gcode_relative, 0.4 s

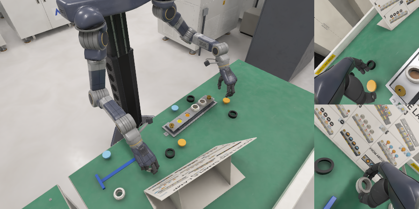R 521 -295 53, 0 0 -100, 100 0 0, 41, tips 15 19 124, 24 76 125, 6 75 125, -9 41 57, -21 41 52. L 480 303 103, 0 0 -100, -97 26 0, 59, tips 15 -10 124, 24 -84 125, 6 -84 125, -10 -40 66, -21 -39 59. Base. Camera 891 -544 906, -53 45 -72, 67 75 -3

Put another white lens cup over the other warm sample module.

T1 G91 G1 X-19.0 Y70.5 Z25.8 A0.0 B0.0 C0.0 S26.6
T1 M100 (ring) -0.9 0.7 -0.7
T2 G91 G1 X-0.3 Y0.0 Z-0.5 A0.0 B0.0 C0.0 S58.8
